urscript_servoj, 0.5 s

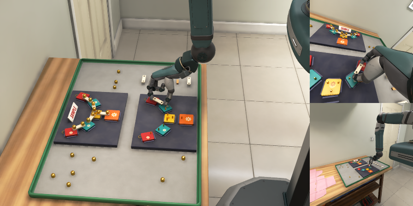R joints 4 69 118 -47 30, 524 -1 48, 15 29 -95, 89 -46 0, 24, tips 15 19 124, 15 73 125, 6 44 67. Torso joints 875. Base. Camera 429 1045 945, 8 -75 -66, -100 -10 -1
servoj([0.0659, 1.1997, 2.0532, -0.8225, 0.5222])
rq_move(191)
set_thumb([0.015, 0.019, 0.124])
set_index([0.015, 0.073, 0.125])
set_middle([0.006, 0.044, 0.067])
set_torso([0.875])
set_base([0.000, 0.000, 0.0000])

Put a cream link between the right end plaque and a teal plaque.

servoj([0.0657, 1.2150, 2.0406, -0.8248, 0.5234])
rq_move(231)
set_thumb([0.015, 0.021, 0.124])
set_index([0.015, 0.072, 0.125])
